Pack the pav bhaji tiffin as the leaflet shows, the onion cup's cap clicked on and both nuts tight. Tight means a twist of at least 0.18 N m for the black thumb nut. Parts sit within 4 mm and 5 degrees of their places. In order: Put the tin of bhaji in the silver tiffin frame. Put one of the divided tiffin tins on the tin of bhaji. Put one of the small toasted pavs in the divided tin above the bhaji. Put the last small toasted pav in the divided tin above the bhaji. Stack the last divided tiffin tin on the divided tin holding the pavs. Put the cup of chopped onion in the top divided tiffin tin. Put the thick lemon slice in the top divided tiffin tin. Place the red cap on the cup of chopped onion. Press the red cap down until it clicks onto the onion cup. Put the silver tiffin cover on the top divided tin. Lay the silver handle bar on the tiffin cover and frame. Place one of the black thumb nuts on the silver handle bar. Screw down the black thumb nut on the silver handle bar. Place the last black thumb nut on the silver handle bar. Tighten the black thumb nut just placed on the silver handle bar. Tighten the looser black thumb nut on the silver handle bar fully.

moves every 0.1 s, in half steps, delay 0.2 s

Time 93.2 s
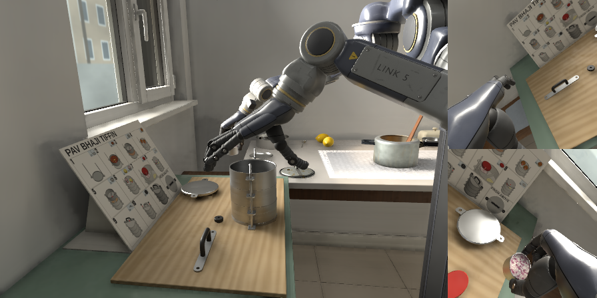C514 R502568531499600500402499518027t515517624i515574626m506545563r490542557l478542551e598508563 L511545383500600501598500482096t516537606i521370607m504370608r488369604l470377586e585526324

R511426429e466466498
R514446413e449474490
R514466403e440484485
R515484399e431498474
R515492396e424504467
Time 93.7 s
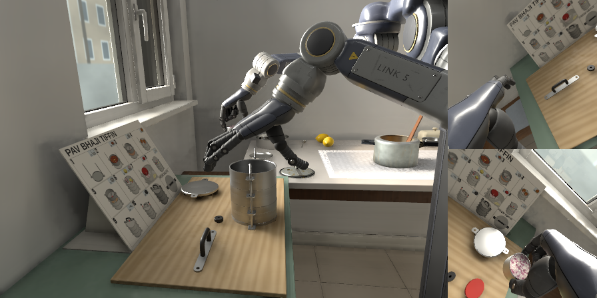C514 R505549513500600501402499517027t515517624i515574626m506545563r490542556l478542551e591497564 L511546383500600501598500482096t516537606i521370607m504370608r488369604l470377586e585526324

R516498395e419504460
R518500396e415504449 L503500500
R518500396e416504442
R516500395e416506432
R516500395e420504424
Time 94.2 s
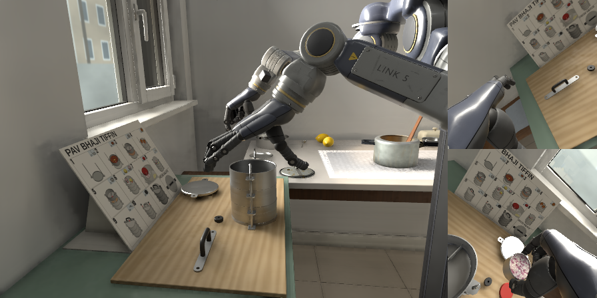C514 R509547482500600500402500518027t515517624i515574626m506545563r490542556l478542551e566497551 L511546383500600501598500482096t516537606i521370607m504370608r488369604l470377586e585526324

R516500397e424504413
R516502397e432506409
R516520407e447516416
R514546426e466528431
R509556454e482530452
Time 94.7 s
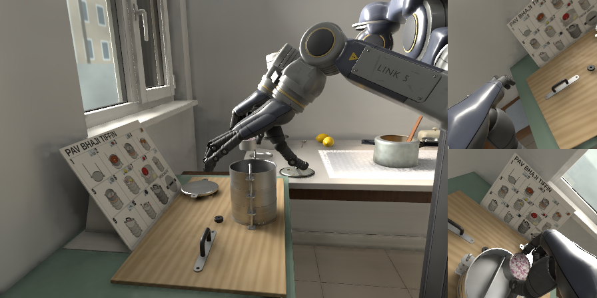C514 R513549454500600501402500517027t515517624i515574626m506545563r490542556l478542551e547499528 L511546383500600501598500482096t516537606i521370607m504370608r488369604l470377586e585526324

R505548481e495522478
R503530497
R503512503
hold
hold
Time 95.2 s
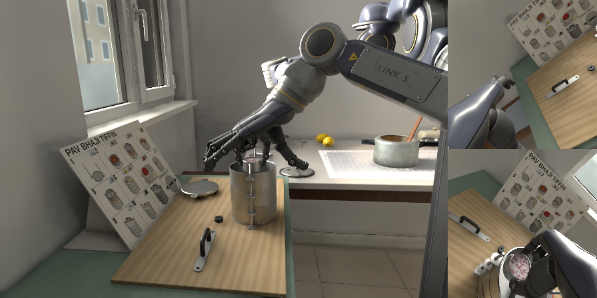C514 R514560448500600501402500517027t515517624i515574626m506545563r490542556l478542551e544505522 L511546383500600501598500482096t516537606i521370607m504370608r488369604l470377586e585526324

hold
R503508503
R502520504
R503530505499500502500
R503534505
R503532505
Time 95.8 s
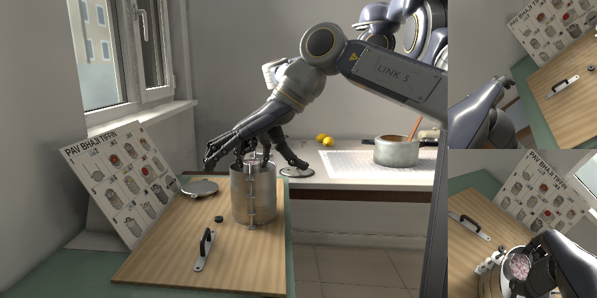C514 R514562448500600500402500517027t515517624i515574626m506545563r490542556l478542551e545506522 L511546383500600501598500482096t516537606i521370607m504370608r488369604l470377586e585526324

R503526503
R503522503
R502516501e500502497
R502508501
hold
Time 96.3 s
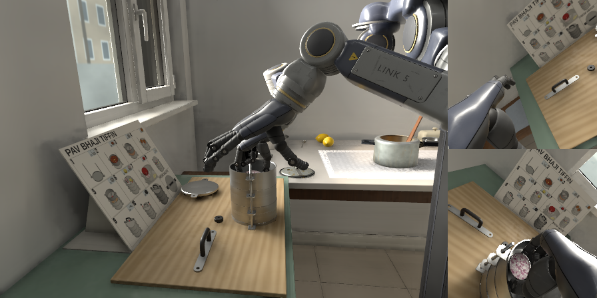C514 R514571449499600500402499517027t515517624i515574626m506545563r490542556l478542551e546510522 L511546383500600501598500482096t516537606i521370607m504370608r488369604l470377586e585526324

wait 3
R503500503
hold
hold
Rt500507499i501493499
Rt500499500i500499500
Rt500498500i500501500
Rt500497500i500503500
Rt500497500i500504500
Rt500495500i500507500m500499503r500499502l500499501
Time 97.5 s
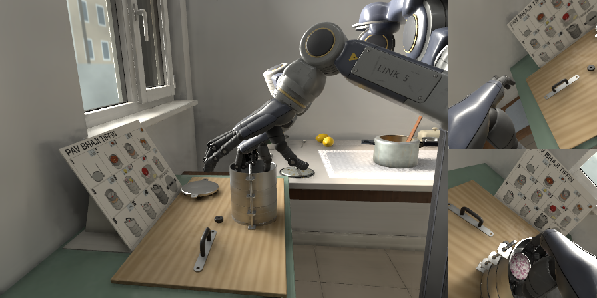C514 R514572449499600500402499517030t515515624i515576626m506545563r490542556l478542551e546510522 L511546383500600501598500482096t516537606i521370607m504370608r488369604l470377586e585526324

Rt500497500m500499507r500497503l501497503
Rt500499500i500503500m500498507r500499506l500498505
Rm500500506r500500504
Rm500500505r500500503l500500502
Rr500500502l501500502
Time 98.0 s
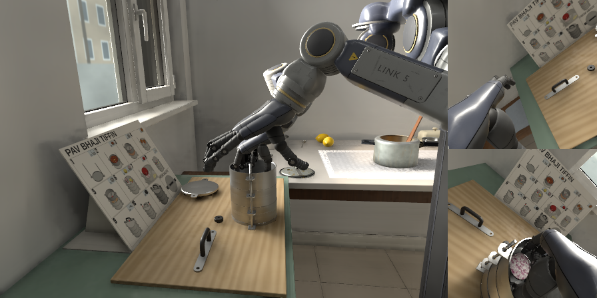C514 R514572449499600500402499517037t515511624i515583626m506543570r490540561l478539555e546510522 L511546383500600501598500482096t516537606i521370607m504370608r488369604l470377586e585526324

Rr500500502
R502490501r500500502
R503474503r500500502l500500502
R506452515502500501500r500500502
R508430535503500500500l500500502e505460532
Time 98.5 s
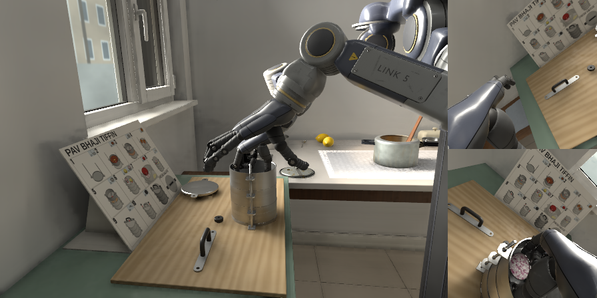C514 R514570449499600500402499517037t515511624i515583626m506543574r490540564l479539557e546509523 L511546383500600501598500482096t516537606i521370607m504370608r488369604l470377586e585526324

R512434564507500498500e517456552
R516460591510500498500e534464572
R518484605511500499500e549474579
R520496609513500497500e559478579
R520500609513500497500e568474578
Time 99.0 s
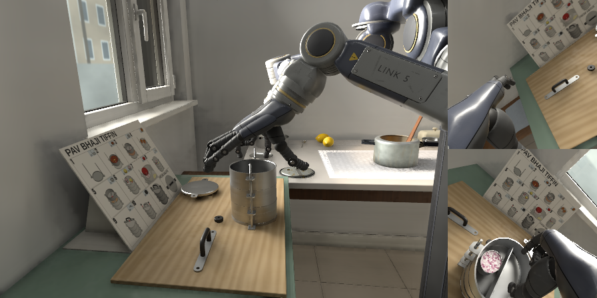C514 R517557465500600506402499517037t515511624i515583626m506543574r490540566l479539560e553500538 L511546383500600501598500482096t516537606i521370607m504370608r488369604l470377586e585526324

R520500609513500497500e574472573
R520498609513500497500e582470570
R521500607511500496500e587470561
R519504606511500499500e591470553
R519516606511500499500e590472542
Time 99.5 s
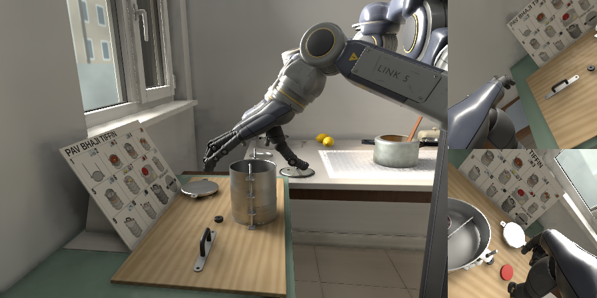C514 R522557495502599517401499517037t515511624i515583626m506543574r490540566l479539560e575493557 L511546383500600501598500482096t516537606i521370607m504370608r488369604l470377586e585526324

R519534598510500498500
R514558584510502498500
R511580563507502498500
R507594539506500499500e519548502
R505586519e501550493
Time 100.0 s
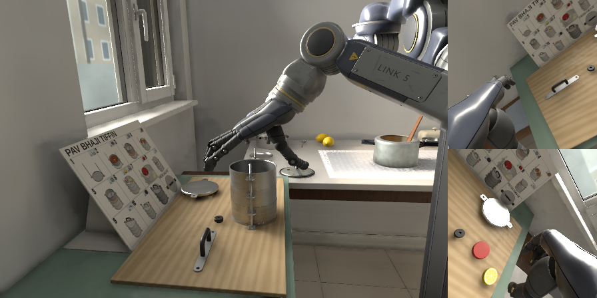C514 R526567521504597526402500518037t515511624i515583626m506543574r490540566l479539560e594493565 L511545383500600501598500482096t516537606i521370607m504370608r488369604l470377586e585526324

R503562505e497536495
R503536500e498524496
hold
hold
hold
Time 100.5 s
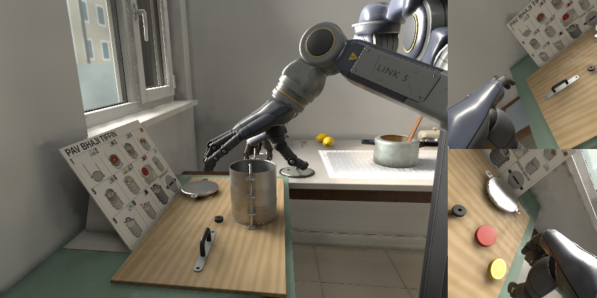C514 R526584525505596527401500517037t515511624i515583626m506543574r490540566l479539560e594501564 L511546383500600501598500482096t516537606i521370607m504370608r488369604l470377586e585526324

hold
hold
R500498497
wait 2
R502500501
hold
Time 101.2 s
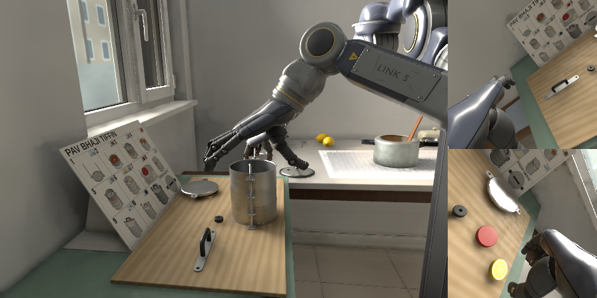C514 R526584524504596527402500517037t515511624i515583626m506543574r490540566l479539560e594501564 L511546383500600501598500482096t516537606i521370607m504370608r488369604l470377586e585526324

R502502501t500497500i500503500
R503510500
R503524500t500497500i500503500
R502538501
R500548503
R502548501
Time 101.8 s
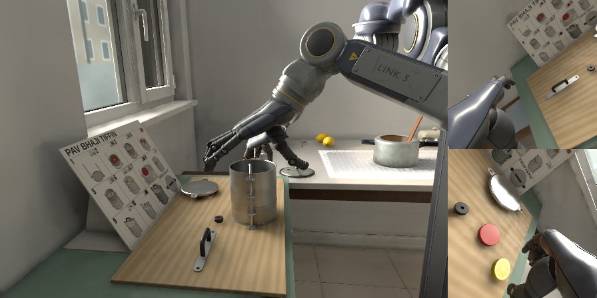C514 R526589525504596527402500517041t515508624i515586626m506543574r490540566l479539560e594505563 L511546383500600501598500482096t516537606i521370607m504370608r488369604l470377586e585526324

R503542500e494522492
R503532500
R502524501
R503512500
hold
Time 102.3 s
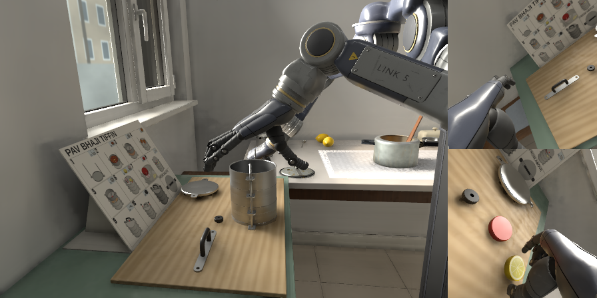C514 R526599525505596527402500517042t515508624i515586626m506543574r490540566l479539560e593511561 L511546383500600501598500482096t516537606i521370607m504370608r488369604l470377586e585526324

hold
hold
R500500500t500505500i500497500
hold
Rt500505500i500497500
Rt500504500i500496500
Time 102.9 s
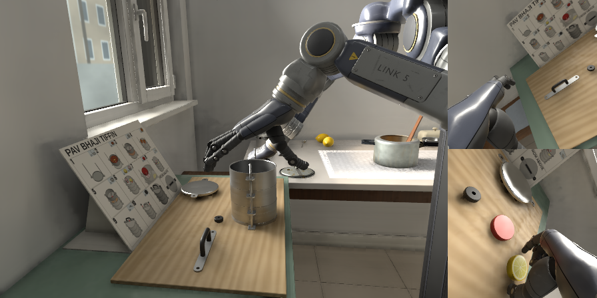C514 R526600525504596527402500517037t515511624i515584626m506543574r490540566l479539560e593512561 L511546383500600501598500482096t516537606i521370607m504370608r488369604l470377586e585526324

Rt500503500i500496500
Rt500503500i500496500
Rt500503500i500495500
Rt500504500i500495500
Rt500504500i500494500
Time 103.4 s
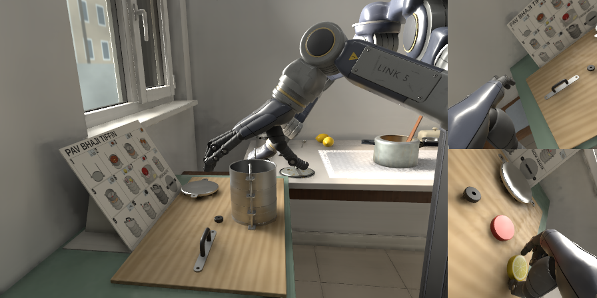C514 R526600525504596527402500517030t515516624i515578626m506543574r490540566l479539560e593512561 L511546383500600501598500482096t516537606i521370607m504370608r488369604l470377586e585526324

Rt500504500i500494500
Rt500502500i500496499
Rt501508499i501491498m500500498r500500498l500500498
Rt501514498i502486497m500500497r500500497l501500497
Rt501515497m500500497
Rt501516497i501485497m500500497r500500497l501501497
